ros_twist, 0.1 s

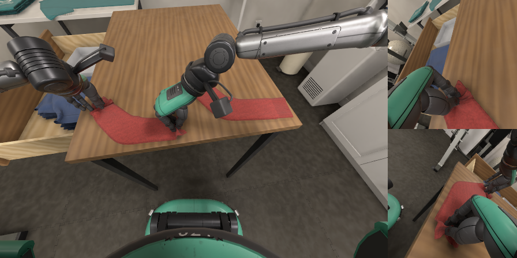R 381 55 856, 0 0 -100, -14 99 0, 0, tips 15 39 125, 22 51 126, 2 47 124, -13 47 122, -28 49 109. L 463 300 856, 1 0 -100, -74 -67 -1, 0, tips 16 -41 124, 23 -51 126, 8 -50 126, -13 -47 122, -28 -49 109. Base. Head 0 46. Camera 176 0 1186, 51 0 -86, 0 -100 0

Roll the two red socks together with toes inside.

right_twist: {linear: {x: 0.000, y: 0.001, z: 0.030}, angular: {x: 0.00, y: 0.00, z: 0.00}}
right_gripper: {position: 0.000}
right_thumb: {thumb_x: 0.000, thumb_y: 0.000, thumb_z: 0.000}
right_index: {index_x: 0.000, index_y: 0.000, index_z: 0.000}
right_middle: {middle_x: 0.000, middle_y: 0.000, middle_z: 0.000}
right_ring: {ring_x: 0.000, ring_y: 0.000, ring_z: 0.000}
right_little: {little_x: 0.000, little_y: 0.000, little_z: 0.000}
left_twist: {linear: {x: 0.000, y: 0.000, z: 0.032}, angular: {x: 0.00, y: 0.00, z: 0.00}}
left_gripper: {position: 0.000}
left_thumb: {thumb_x: 0.000, thumb_y: 0.000, thumb_z: 0.000}
left_index: {index_x: 0.000, index_y: 0.000, index_z: 0.000}
left_middle: {middle_x: 0.000, middle_y: 0.000, middle_z: 0.000}
left_ring: {ring_x: 0.000, ring_y: 0.000, ring_z: 0.000}
left_little: {little_x: 0.000, little_y: 0.000, little_z: 0.000}
cmd_vel: {linear: {x: 0.000, y: 0.000}, angular: {z: 0.00}}
head: {pan: 0.00, tilt: 0.00}
